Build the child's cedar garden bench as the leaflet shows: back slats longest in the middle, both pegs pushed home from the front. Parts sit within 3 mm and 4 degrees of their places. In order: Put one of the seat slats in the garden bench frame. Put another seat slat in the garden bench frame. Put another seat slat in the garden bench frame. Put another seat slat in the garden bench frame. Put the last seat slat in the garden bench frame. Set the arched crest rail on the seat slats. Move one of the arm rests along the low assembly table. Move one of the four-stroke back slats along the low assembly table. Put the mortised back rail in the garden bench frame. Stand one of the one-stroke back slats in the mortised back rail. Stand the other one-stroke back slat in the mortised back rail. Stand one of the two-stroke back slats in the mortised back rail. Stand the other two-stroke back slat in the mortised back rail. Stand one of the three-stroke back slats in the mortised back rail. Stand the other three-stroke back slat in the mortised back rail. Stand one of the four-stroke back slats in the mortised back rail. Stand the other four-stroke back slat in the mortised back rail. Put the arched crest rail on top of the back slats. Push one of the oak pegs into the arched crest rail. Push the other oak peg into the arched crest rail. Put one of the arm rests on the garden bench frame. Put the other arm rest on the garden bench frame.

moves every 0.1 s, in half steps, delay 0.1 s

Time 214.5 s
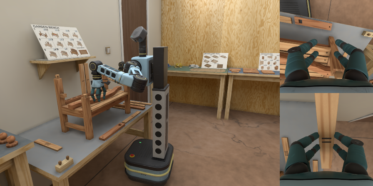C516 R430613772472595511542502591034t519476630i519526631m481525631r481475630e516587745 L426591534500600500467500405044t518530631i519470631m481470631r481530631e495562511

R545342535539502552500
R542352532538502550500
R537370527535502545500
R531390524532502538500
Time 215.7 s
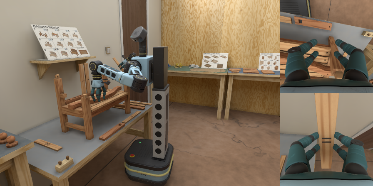C516 R441570783432561541544490589034t519476630i519526631m481525631r481475630e530590742 L426591534500600500467500405044t518530631i519470631m481470631r481530631e494562511

B495507501
B490516503
B485525505
B480533507
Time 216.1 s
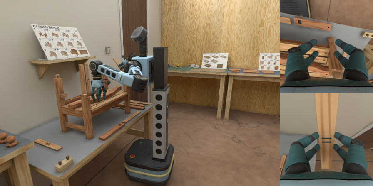C516 R441571780432561541544490589034t519476630i519526631m481525631r481475630e530590738 L427590531500600500468500405044t518530631i519470631m481470631r481530631e496562507

B474540508
B470546510
B467551510
B465556511
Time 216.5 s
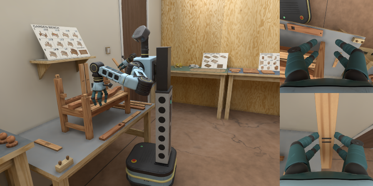C516 R442570760431561539542490590034t519476630i519526631m481525631r481475630e532590721 L434591510500600500470500405044t518530631i519470631m481470631r481530631e503562489

B462559512
B461561513
B460561512
B461561512
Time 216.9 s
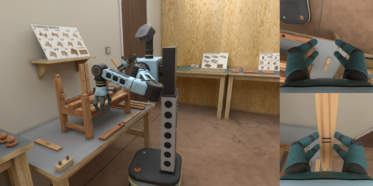C516 R444570730430561537539490591034t519476630i519526631m481525631r481475630e535590694 L444591480500600500473500404044t518530631i519470631m481470631r481530631e514562461

B462559512
B465556511
B467551510
B471546509
